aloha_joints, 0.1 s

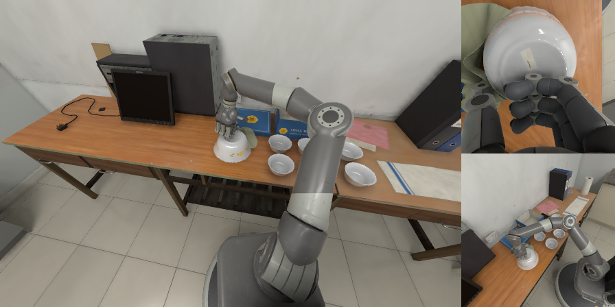R joints 36 56 81 83 -79 105 -130, 624 121 817, -12 12 -99, -74 65 17, 51, tips 0 -99 173, 30 -27 114, 0 -25 117, -30 -26 116. Torso joints 494. Base. Head -5 48. Camera 18 150 1362, 67 -6 -74, -9 -100 0
[0.622, 0.981, 1.411, 1.441, -1.375, 1.835, -2.262, 0.33, 0.000, -0.099, 0.173, 0.030, -0.027, 0.114, 0.000, -0.025, 0.117, -0.030, -0.026, 0.116, 0.494, 0.000, 0.000, 0.000, -0.089, 0.838]

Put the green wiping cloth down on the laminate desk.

[0.688, 1.000, 1.433, 1.483, -1.343, 1.751, -1.863, 0.24, 0.000, -0.092, 0.176, 0.030, -0.027, 0.115, 0.000, -0.024, 0.123, -0.030, -0.026, 0.116, 0.494, 0.000, 0.000, 0.000, -0.088, 0.838]
